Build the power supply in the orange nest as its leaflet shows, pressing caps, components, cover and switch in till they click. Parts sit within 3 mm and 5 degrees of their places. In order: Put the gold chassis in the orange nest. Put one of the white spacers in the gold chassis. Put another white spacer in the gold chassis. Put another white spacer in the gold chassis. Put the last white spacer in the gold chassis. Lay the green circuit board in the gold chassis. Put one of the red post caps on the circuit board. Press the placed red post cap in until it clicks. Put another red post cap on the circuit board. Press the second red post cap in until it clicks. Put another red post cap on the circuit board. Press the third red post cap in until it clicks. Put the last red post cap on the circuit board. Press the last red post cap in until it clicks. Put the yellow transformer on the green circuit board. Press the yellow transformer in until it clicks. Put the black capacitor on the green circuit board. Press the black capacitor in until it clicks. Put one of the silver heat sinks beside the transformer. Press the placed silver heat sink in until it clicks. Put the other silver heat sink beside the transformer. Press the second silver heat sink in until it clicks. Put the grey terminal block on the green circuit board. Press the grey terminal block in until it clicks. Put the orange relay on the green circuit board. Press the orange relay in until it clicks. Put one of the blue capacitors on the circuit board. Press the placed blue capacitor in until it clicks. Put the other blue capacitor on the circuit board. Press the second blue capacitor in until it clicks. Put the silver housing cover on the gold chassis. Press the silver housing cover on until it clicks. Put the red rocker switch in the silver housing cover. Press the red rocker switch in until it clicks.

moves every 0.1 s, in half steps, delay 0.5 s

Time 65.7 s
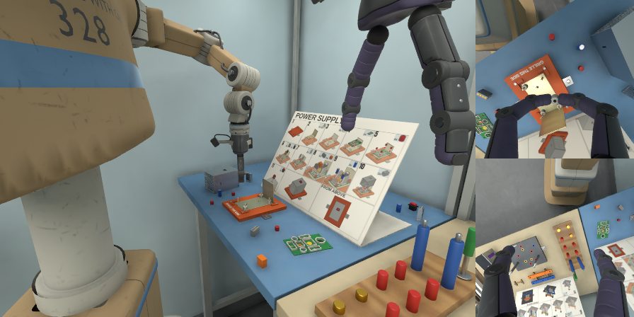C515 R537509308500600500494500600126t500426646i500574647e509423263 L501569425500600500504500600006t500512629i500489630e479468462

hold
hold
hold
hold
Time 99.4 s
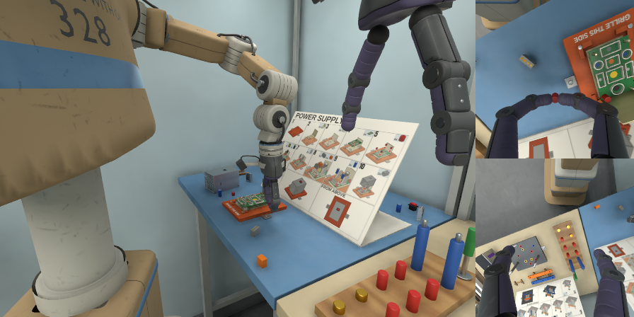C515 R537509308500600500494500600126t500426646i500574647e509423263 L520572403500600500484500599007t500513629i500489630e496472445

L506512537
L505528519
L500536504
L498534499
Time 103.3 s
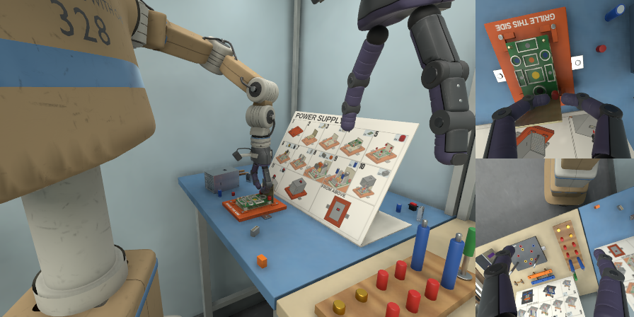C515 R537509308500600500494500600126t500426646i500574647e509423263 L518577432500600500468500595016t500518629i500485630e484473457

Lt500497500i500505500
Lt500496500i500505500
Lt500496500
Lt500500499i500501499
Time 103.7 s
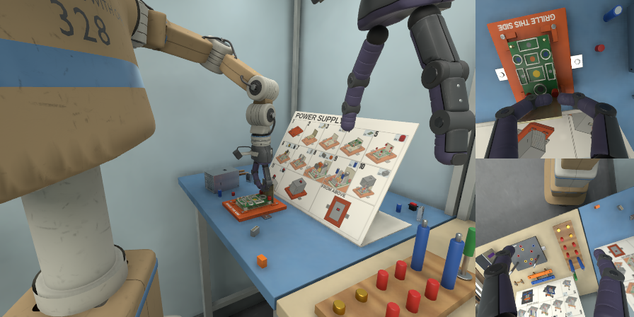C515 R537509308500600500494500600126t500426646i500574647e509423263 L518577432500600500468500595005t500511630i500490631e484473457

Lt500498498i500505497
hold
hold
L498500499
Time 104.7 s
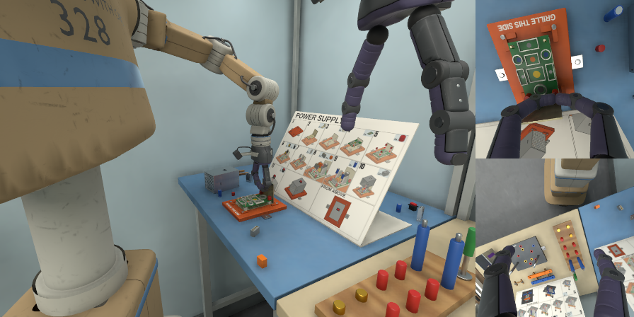C515 R537509308500600500494500600126t500426646i500574647e509423263 L518577432500600500468500595000t500508630i500495630e484473457

L492524499t500476482i500534468
hold
L500498500500500500500
hold
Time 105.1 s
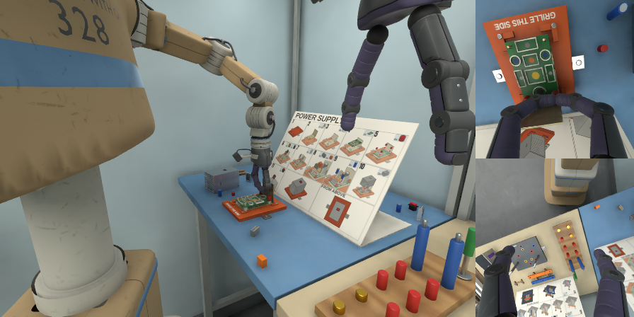C515 R537509308500600500494500600126t500426646i500574647e509423263 L518579432500600500468500595000t500507628i500496628e484474457

Lt500477480i500534466
Li500534465
hold
hold
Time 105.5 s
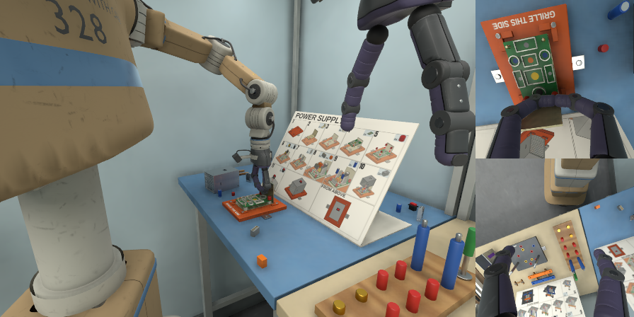C515 R537509308500600500494500600126t500426646i500574647e509423263 L518579432501600500467500595000t500506627i500496627e484473457

L496500498
L496498498t500478480i500533465
L496498498t500479479i500532465
L496494498t500481482i500530469
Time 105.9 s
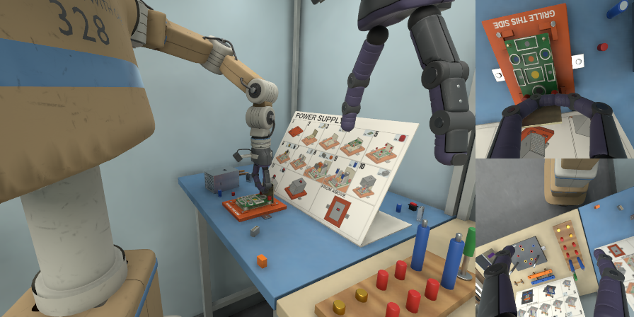C515 R537509308500600500494500600126t500426646i500574647e509423263 L518578432501600500468500595000t500506628i500496629e484473457

L494486498t500491492i500517486
L497476497501500503500t500505500i500497499
L497470497t500510502i500489502
L498464495
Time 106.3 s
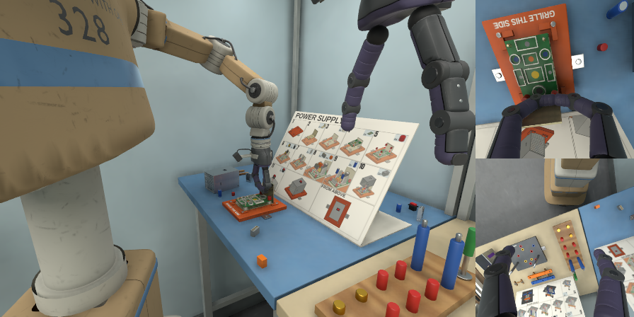C515 R537509308500600500494500600126t500426646i500574647e509423263 L518578432501600500468500595000t500506628i500496629e484473457

L496458498500500500500
L493458501500504500500t500505501i500492501
L482466507500512500500t500504500i500495500
L462480519500530500500
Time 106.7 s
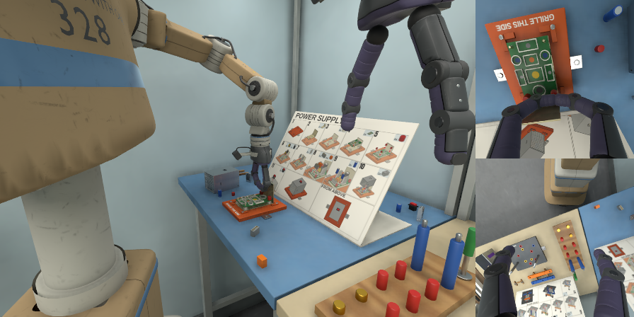C515 R537509308500600500494500600126t500426646i500574647e509423263 L518575432500600500468500595000t500508628i500495628e484471458

L439494533500554500500
L423508539500572500500
L418516539500582500500e437494532
L429526535500574500500e450502520
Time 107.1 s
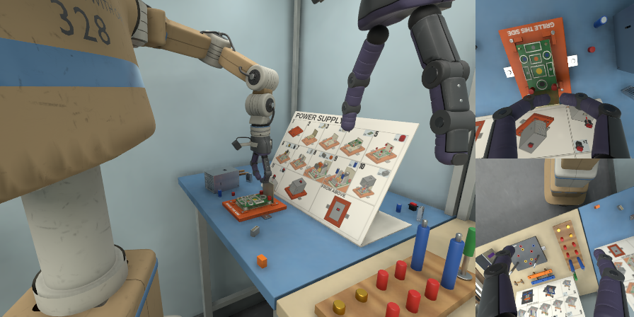C515 R537509308500600500494500600126t500426646i500574647e509423263 L517568432500600500470500595016t500517630i500484631e481467460

L448538526502558501500
L470540515502538501500
L487532505
L496520500
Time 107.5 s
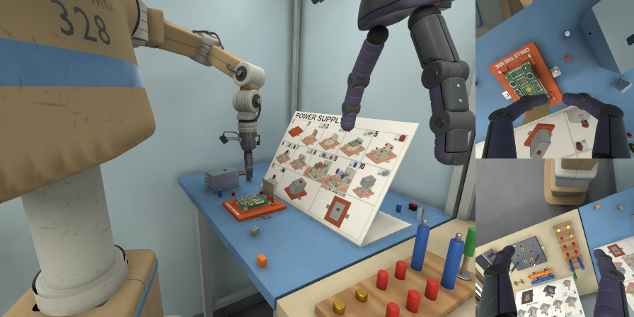C515 R537509308500600500494500600126t500426646i500574647e509423263 L504568439500600500510500599021t500519630i500482630e468466468

L497508497500500500500
hold
hold
hold
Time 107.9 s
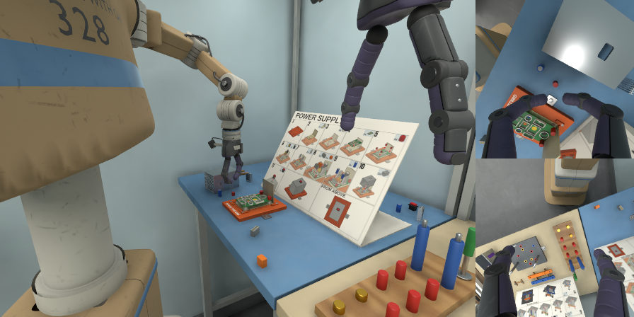C515 R537509308500600500494500600126t500426646i500574647e509423263 L495575445500600500545500589021t500519630i500482630e464468470

hold
hold
hold
hold
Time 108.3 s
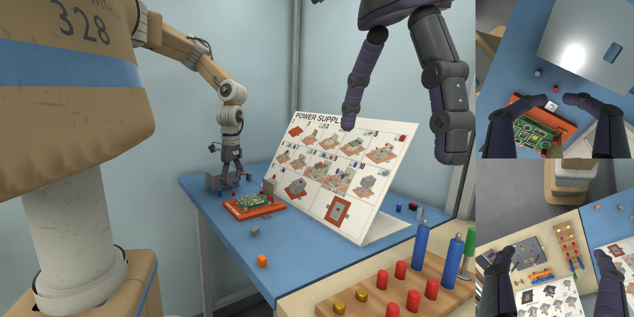C515 R537509308500600500494500600126t500426646i500574647e509423263 L495578445500600500546500589021t500519630i500482630e465469469

L498496499
L501500498
L502506496
L502514496
L499522497500502500500e507520494
L498526499
L496524498
L499518497t500494500i500505500
L499512497
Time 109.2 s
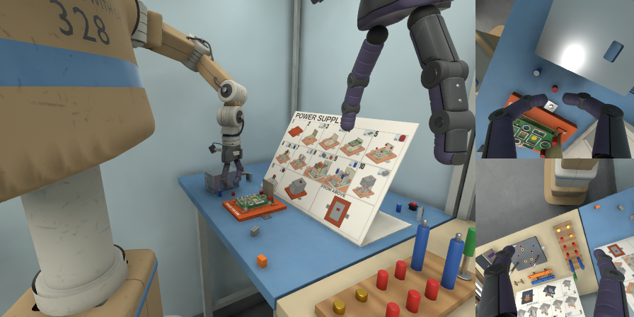C515 R537509308500600500494500600126t500426646i500574647e509423263 L495579445500600500546500589021t500519630i500482630e466470468

L497504497
L496500498t500497500i500505500
Lt500498500i500505500
Lt500497500i500505500
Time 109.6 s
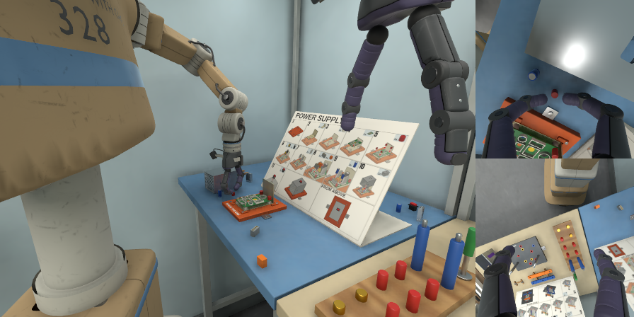C515 R537509308500600500494500600126t500426646i500574647e509423263 L495585445499600500547500588021t500519630i500482630e467474467

Lt500501499i500502499
Lt500499498i500504497
L499498497t500497497i500507495
L499500497i500506496
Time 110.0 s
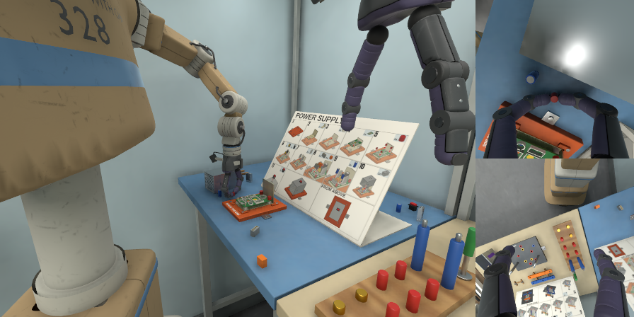C515 R537509308500600500494500600126t500426646i500574647e509423263 L495587445500600500547500588010t500513630i500487630e468475467

Lt500495498i500507497
hold
hold
L498492499
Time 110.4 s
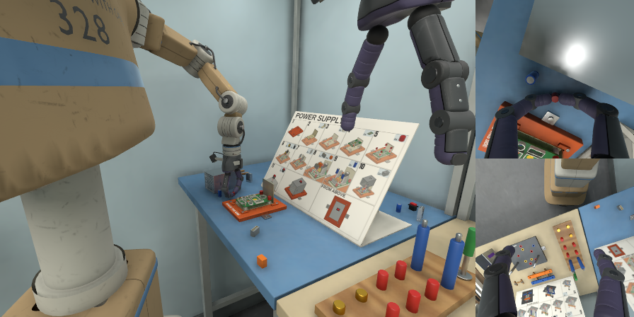C515 R537509308500600500494500600126t500426646i500574647e509423263 L495587445500600500547500588009t500514630i500489631e467475467

L499484497
L500474494i500505497
L500464485t500498499i500503499
L504452458500504500500i500502499
L509442432500508500500
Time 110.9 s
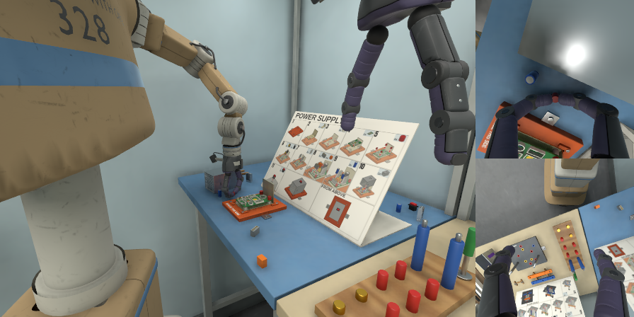C515 R537509308500600500494500600126t500426646i500574647e509423263 L495587445500600500547500588007t500513629i500490630e467475467

L514448419500510500500i500504498
L515460417500512500500i500505497
L513482432500510500500t500497499
L509502452500506500500i500506497
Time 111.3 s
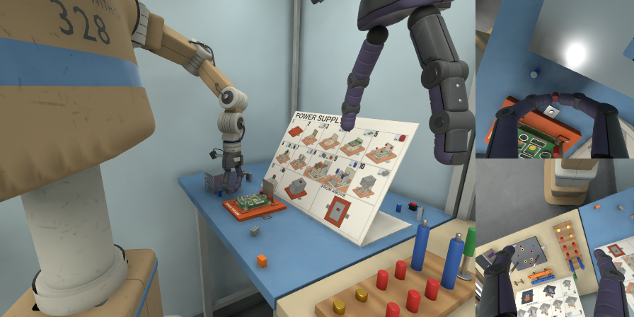C515 R537509308500600500494500600126t500426646i500574647e509423263 L496581442500600500547500588007t500513629i500489630e467472468

L502516475e527508481
L498518490t500498499i500503499
L498512499
hold
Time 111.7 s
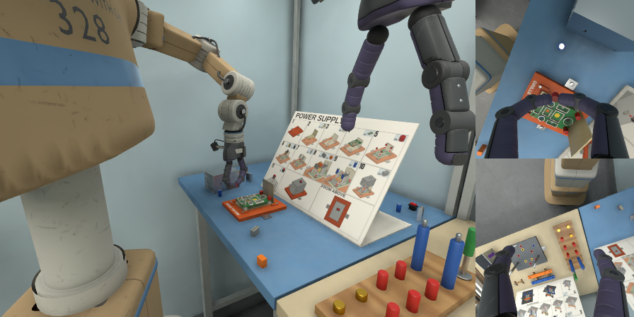C515 R537509308500600500494500600126t500426646i500574647e509423263 L499572426501600500554500584007t500513629i500489630e477471463

hold
hold
hold
hold
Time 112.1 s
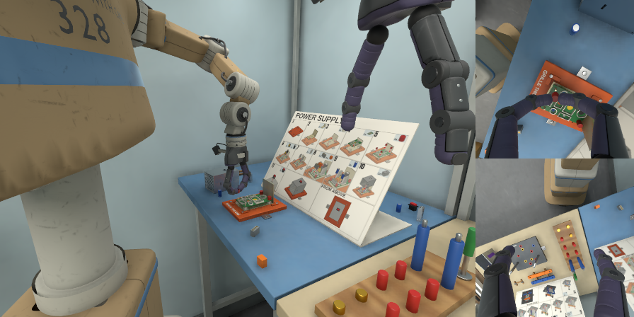C515 R537509308500600500494500600126t500426646i500574647e509423263 L500575422500600500555500583007t500513630i500489630e480473460

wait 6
L497502497491500501500
L498506499485500500500
L497508501
L498506499
L497504497498500499500
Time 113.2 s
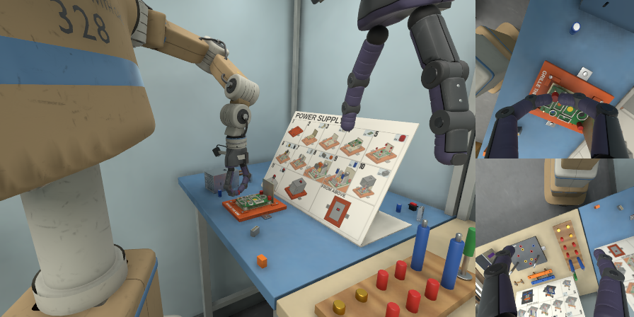C515 R537509308500600500494500600126t500426646i500574647e509423263 L500576422500600500555500583007t500513630i500489631e480473460

L499504497
L498502499500500500500
L498500499
hold
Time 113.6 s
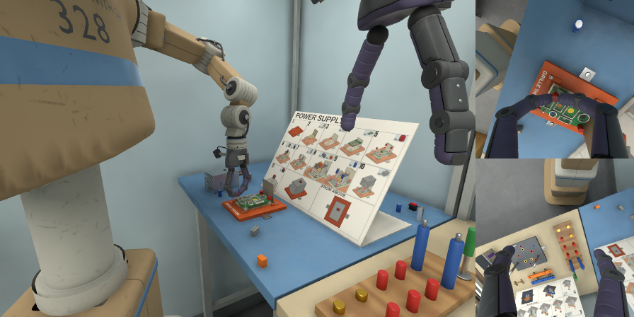C515 R537509308500600500494500600126t500426646i500574647e509423263 L500578422500600493555506583007t500513630i500489631e477474462

L497498497
hold
hold
hold
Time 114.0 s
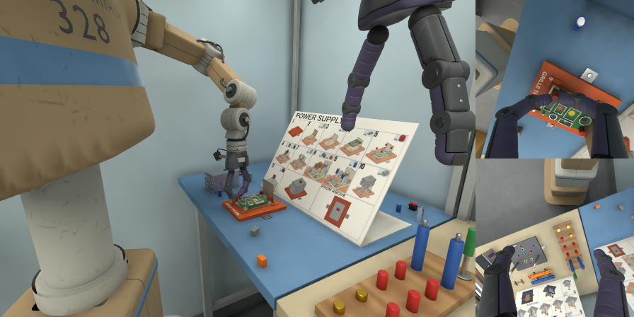C515 R537509308500600500494500600126t500426646i500574647e509423263 L500579422500600492555506583007t500513630i500489631e476474462

L498496499t500499500i500501500
Lt500501500i500499500
L499494497t500504500i500497500
L497490497506500500500t500505500i500496500
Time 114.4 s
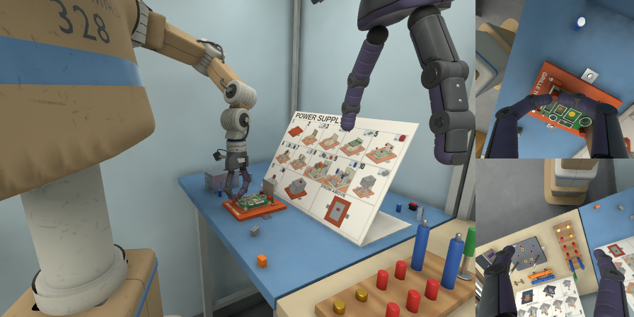C515 R537509308500600500494500600126t500426646i500574647e509423263 L500579422500600493555506583007t500513630i500489631e476474462

L496486498511500500500
L498484499511500500500t500501500i500497500
L498488499509500499500t500493500i500506500
Lt500493500i500506500
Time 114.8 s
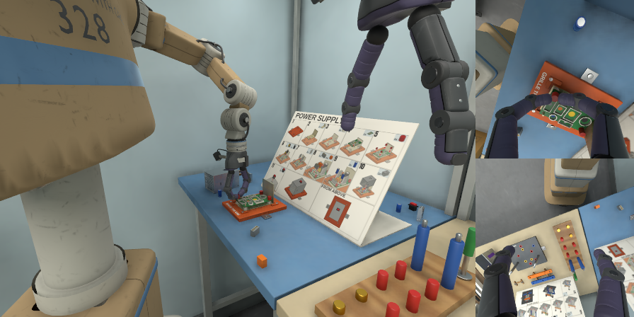C515 R537509308500600500494500600126t500426646i500574647e509423263 L500579422500600492555506583009t500514630i500488631e476474462

hold
L497498497t500496500i500506499
Li500506499
Lt500497500
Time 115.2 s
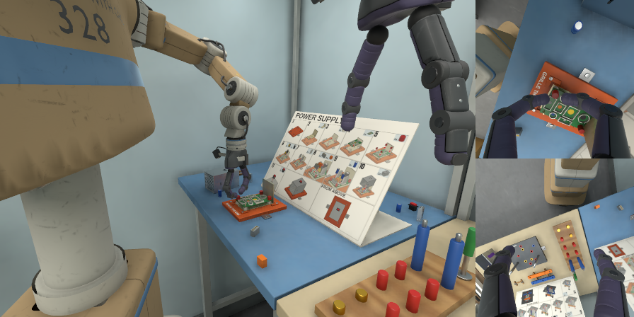C515 R537509308500600500494500600126t500426646i500574647e509423263 L499577422500600498555502583017t500518630i500485631e479473461

L499498497t500496500
Lt500496500i500502500
Lt500499498i500504498
Lt500499498
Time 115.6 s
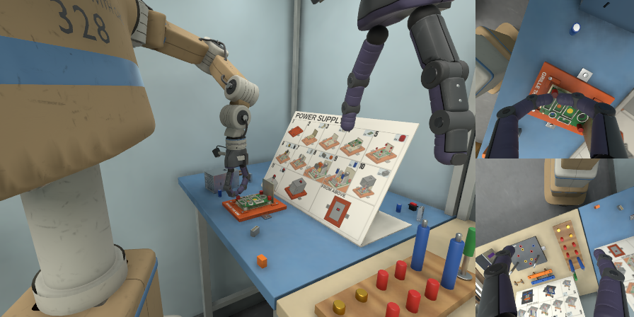C515 R537509308500600500494500600126t500426646i500574647e509423263 L499577422500600500555500583002t500510630i500492631e480474460

Li500505497
Lt500498499i500504498
L498500499
L498504499
L496510498
L494512498
L494516498t500494497i500510495
